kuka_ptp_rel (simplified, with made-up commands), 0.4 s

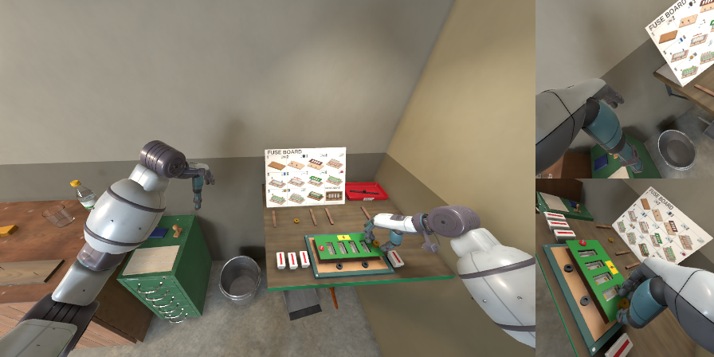R joints 15 50 -2 112 66 -73 -21, 566 -378 78, -1 -1 -100, 77 64 -1, 29, tips 19 32 154, 33 81 154, 8 82 155. L joints 37 37 -12 119 33 -96 26, 649 298 210, 0 0 -100, -100 0 0, 119, tips 21 13 152, 30 -130 154, 6 -130 154. Torso joints 550. Base. Camera 139 6 683, 79 6 -61, 8 -100 0

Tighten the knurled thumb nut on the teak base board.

R: PTP_REL {A1 -0.63, A2 0.16, A3 0.44, A4 0.27, A5 0.14, A6 0.18, A7 -0.10}
R: GRIP(27.3)
R: SET_thumb({thumb_x 1.4, thumb_y 3.4, thumb_z -0.2})
L: PTP_REL {A1 -0.09, A2 0.05, A3 0.07, A4 0.17, A5 0.02, A6 -0.04, A7 0.05}
